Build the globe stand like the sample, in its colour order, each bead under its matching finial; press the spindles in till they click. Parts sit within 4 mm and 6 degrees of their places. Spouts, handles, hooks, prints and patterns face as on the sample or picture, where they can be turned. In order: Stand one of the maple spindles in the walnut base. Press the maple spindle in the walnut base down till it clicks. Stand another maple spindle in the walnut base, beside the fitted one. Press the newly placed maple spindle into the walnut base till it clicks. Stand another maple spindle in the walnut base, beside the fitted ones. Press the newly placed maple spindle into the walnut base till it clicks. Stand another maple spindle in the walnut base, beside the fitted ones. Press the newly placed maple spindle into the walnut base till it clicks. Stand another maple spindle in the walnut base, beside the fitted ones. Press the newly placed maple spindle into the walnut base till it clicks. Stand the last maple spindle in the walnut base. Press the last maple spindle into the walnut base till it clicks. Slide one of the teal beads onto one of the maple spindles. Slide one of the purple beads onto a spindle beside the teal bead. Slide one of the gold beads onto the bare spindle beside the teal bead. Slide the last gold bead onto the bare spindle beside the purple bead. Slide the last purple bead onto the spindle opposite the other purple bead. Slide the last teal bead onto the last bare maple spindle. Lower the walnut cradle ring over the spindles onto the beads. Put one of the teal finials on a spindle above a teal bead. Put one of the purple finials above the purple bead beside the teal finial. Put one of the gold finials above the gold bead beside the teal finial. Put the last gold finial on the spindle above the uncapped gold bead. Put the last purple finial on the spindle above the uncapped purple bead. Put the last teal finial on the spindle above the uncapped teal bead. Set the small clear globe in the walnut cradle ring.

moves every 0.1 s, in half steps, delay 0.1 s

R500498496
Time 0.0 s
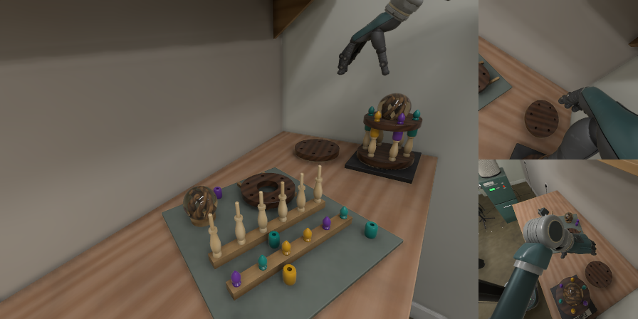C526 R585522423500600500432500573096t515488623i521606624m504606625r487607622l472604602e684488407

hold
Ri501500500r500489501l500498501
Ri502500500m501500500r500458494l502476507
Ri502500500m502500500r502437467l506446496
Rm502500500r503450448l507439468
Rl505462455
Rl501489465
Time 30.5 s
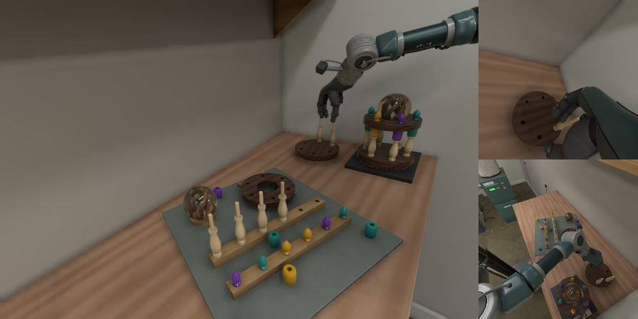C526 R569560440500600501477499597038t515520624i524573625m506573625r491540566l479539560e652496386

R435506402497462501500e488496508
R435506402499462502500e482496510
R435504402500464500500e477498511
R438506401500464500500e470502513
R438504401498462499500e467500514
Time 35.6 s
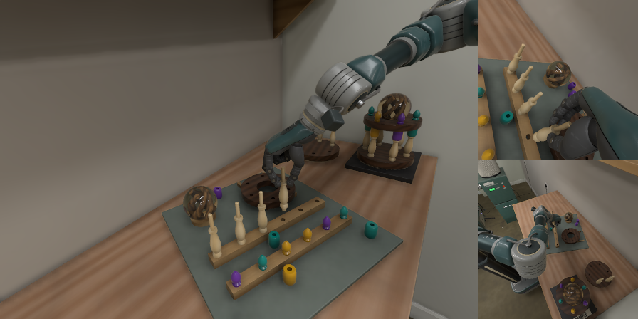C526 R520569365500600501405500530011t515533624i523558625m506559625r490542556l479541552e615498393

R537496592500536500500
R539502602500538500500e550496497
R542502605501538498500e548496496
R542500605501538498500e539492496
R542502605503538499500
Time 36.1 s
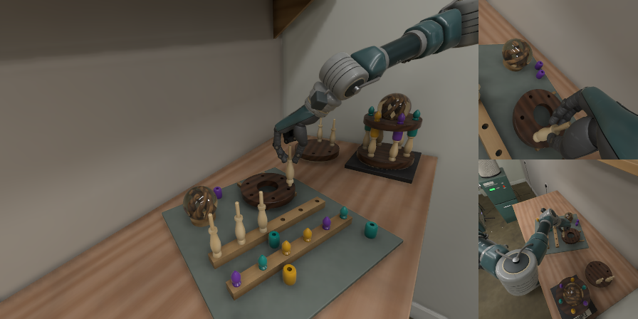C526 R528566388500600501417500556011t515533624i523558625m506559625r490543555l478542551e627497392

R541502607502538501500
R541502607502538501500
R543500608500538500500
R542500605501538498500
R542500605503538499500
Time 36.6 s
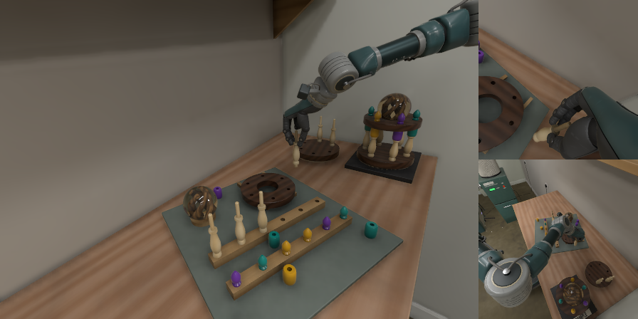C526 R538567416500600501440500580011t515533624i523558625m506559625r490543555l478542551e634497391

R542502605503538499500
R542502605502538501500e488498503
R542500605500538500500
R541498607503538499500t499510497i500496498m500494497
R542500605503538499500t499512497i500495498m500493497
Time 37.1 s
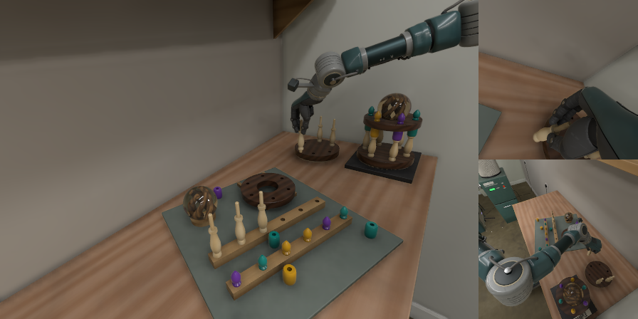C526 R549568443501600500469500595011t515533624i523558625m506559625r490543555l478542551e632497392

R542502605503538499500t499513496m500492497
R540500600502536501500
R535500591500536500500t500513496m499492496
R529508571501530498500t501513496m499491496
R518520546503516499500
